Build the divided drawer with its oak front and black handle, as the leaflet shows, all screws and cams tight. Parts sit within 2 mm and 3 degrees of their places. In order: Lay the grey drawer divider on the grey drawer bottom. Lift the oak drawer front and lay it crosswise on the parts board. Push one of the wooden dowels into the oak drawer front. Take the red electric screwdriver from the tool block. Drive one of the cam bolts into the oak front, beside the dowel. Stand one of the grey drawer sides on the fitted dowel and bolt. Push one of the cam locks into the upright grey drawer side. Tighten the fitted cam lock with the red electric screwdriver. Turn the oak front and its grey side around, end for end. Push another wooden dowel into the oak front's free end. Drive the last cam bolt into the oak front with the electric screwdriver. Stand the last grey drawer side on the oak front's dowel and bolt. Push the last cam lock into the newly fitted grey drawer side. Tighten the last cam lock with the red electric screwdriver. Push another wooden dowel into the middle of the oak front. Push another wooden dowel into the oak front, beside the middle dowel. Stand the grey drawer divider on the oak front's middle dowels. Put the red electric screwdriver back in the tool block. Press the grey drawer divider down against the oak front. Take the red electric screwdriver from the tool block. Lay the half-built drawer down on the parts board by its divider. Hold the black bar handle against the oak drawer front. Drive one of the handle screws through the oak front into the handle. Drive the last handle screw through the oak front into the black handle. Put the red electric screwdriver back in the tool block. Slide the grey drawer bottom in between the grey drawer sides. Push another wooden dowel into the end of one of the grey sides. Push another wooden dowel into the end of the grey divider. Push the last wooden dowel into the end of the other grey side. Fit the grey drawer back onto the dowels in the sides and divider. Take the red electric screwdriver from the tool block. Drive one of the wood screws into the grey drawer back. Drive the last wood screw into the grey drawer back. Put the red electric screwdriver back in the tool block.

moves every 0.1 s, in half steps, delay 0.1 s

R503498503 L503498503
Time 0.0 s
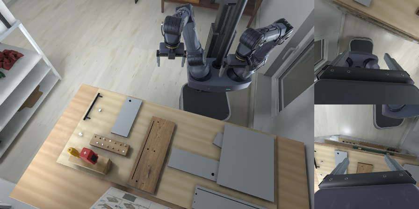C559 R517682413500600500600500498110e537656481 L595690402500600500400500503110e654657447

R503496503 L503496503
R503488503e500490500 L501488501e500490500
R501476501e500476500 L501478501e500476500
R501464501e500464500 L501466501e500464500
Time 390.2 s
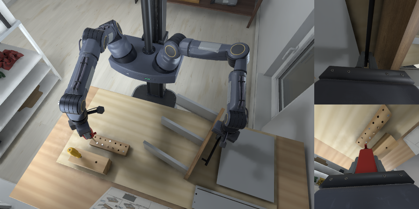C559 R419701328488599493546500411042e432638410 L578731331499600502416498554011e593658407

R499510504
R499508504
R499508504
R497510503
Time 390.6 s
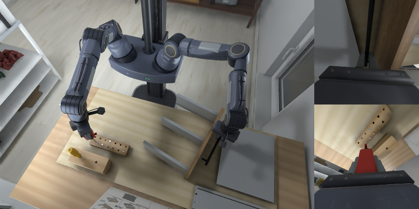C559 R419703328488599493546499411042e433638410 L578730331499600502416498554011e593658407

R497504503
R499500504
R499488504501500501500
R499476504
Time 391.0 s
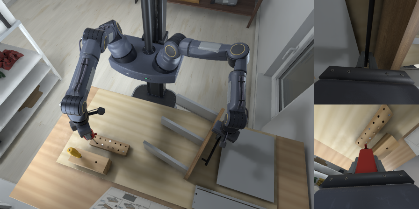C559 R419703328488599493546500411042e432638410 L578731331499600502416498554011e593658406

R497460503
R499454504
R499466504
hold
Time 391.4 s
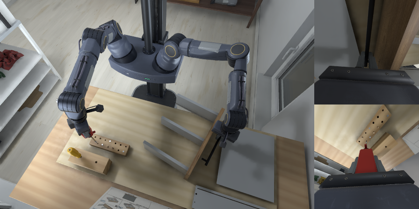C559 R419696328487599494546500411042e432638410 L578731331499600502416498554011e593658407

hold
hold
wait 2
R502478507500500497500
R506464511501502493500
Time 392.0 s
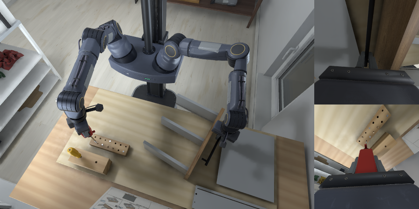C559 R419696328487599494546501411042e432638410 L578731331499600502416498554011e593658407

R523472523503504481500
R536496538507506471500
R547510547508506467500
R554514551508506464500
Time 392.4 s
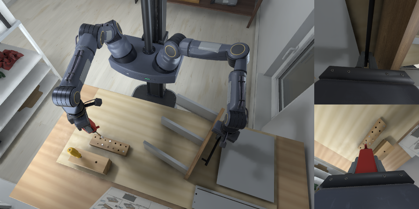C559 R424693333502600497543496410042e430634413 L578731331499600502416498554011e593658407

R558520555509508463500
R559524557509508463500e487470526
R560528559508510464500e489472525
R564530560508510464500e484474524
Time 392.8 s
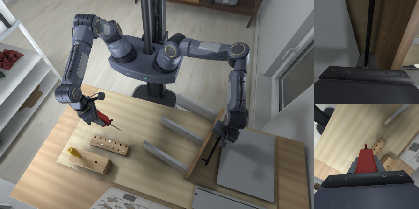C559 R437698343528596501536491407042e427627419 L578731331499600502416498554011e593658407

R567532563508510464500e479478521
R567534563508510464500
R569532561506510466500
R572534564506512466500
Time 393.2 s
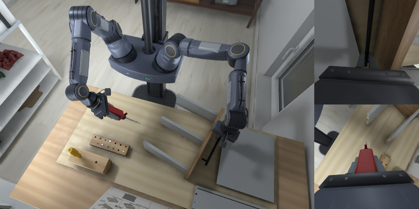C559 R452705355551586503526487404042e423621424 L578731331499600502416498554011e593658406

R575534564506512466500
R577534561505514464500
R577534555504516466500
R581534551504518466500
